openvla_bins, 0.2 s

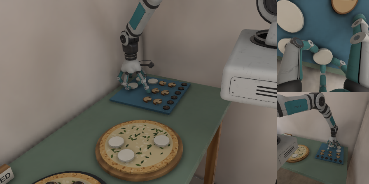R -29 -29 1239, 5 88 47, -90 24 -36, 49, tips 0 -33 134, 106 -35 135, 19 26 133, -19 26 133, -105 -34 136. Base. Camera 574, -5 -88 -47

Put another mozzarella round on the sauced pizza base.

128 121 125 128 128 128 55 128 128 128 128 129 129 128 128 128 128 128 128 128 128 128 128 128 128
